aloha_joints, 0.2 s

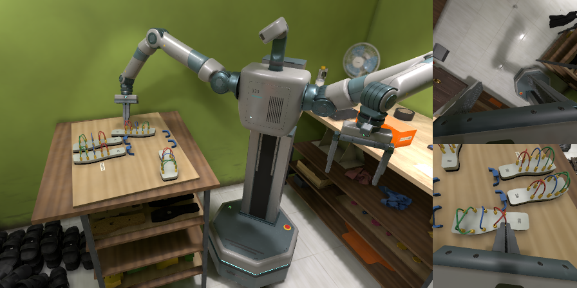R joints 12 116 -95 80 23 53 47, 172 -805 75, 44 23 -87, 43 -90 -2, 3. L joints -21 128 28 117 122 -76 39, 472 380 319, 0 0 -100, 0 -100 0, 128. Torso joints 683. Base. Camera 1315 276 833, -79 -34 -51, -42 91 4
[-0.373, 2.228, 0.483, 2.045, 2.131, -1.326, 0.687, 1.00, 0.214, 2.026, -1.662, 1.395, 0.398, 0.924, 0.822, 0.02, 0.683, 0.000, 0.000, 0.000]

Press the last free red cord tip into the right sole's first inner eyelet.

[-0.374, 2.229, 0.484, 2.045, 2.131, -1.325, 0.687, 1.00, 0.200, 2.000, -1.653, 1.376, 0.391, 0.921, 0.835, 0.00, 0.683, 0.000, 0.000, 0.000]
